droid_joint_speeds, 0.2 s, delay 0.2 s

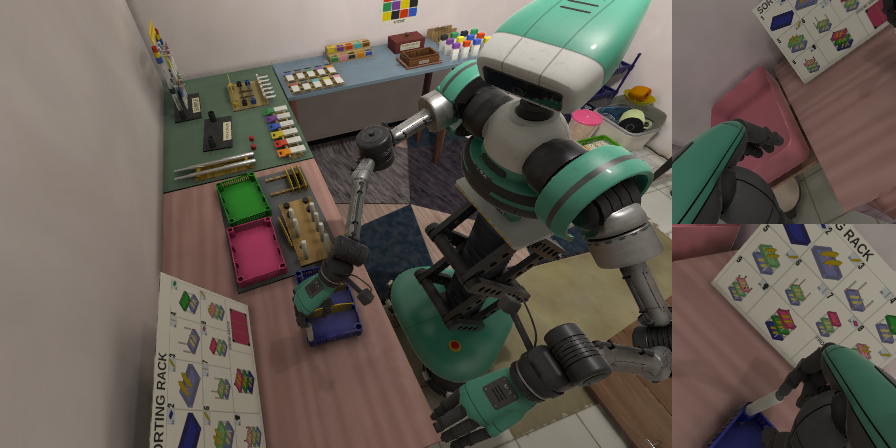R joints 82 0 -86 61 42 -64 61, 620 112 124, 3 0 -100, 99 14 3, 22, tips 15 20 124, 15 71 126, 6 43 74, -10 40 66, -21 39 59. L joints -5 57 34 123 62 -85 12, 425 419 236, 0 -1 -100, -100 1 0, 96, tips 15 12 123, 21 -106 124, 4 -106 125, -13 -107 122, -28 -104 102. Torso joints 246. Base. Camera 668 486 907, -20 -62 -76, -94 35 -4

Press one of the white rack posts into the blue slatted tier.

[0.10, 0.37, -0.02, 0.45, 0.13, -0.07, 0.00, 0.77, 0.000, 0.000, 0.000, -0.004, 0.042, 0.001, 0.000, 0.000, 0.000, 0.000, 0.000, 0.000, 0.000, 0.000, 0.000, 0.01, 0.02, -0.03, -0.01, 0.00, 0.01, 0.02, 0.00, 0.000, 0.000, 0.000, 0.000, 0.000, 0.000, 0.000, 0.000, 0.000, 0.000, 0.000, 0.000, 0.000, 0.000, 0.000, 0.000, 0.000, 0.000, 0.00]
